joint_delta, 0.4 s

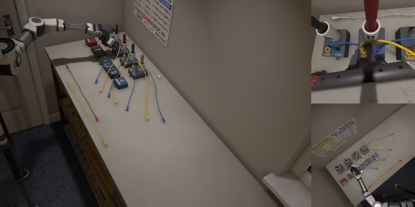R joints -59 92 103 71 -73 -44 -37, 944 293 906, 62 15 -77, 24 -97 0, 21. Torso joints 666. Base. Camera 228 -1294 2047, 42 59 -69, 86 -49 10

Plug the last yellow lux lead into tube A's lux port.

R438547477611499462461500
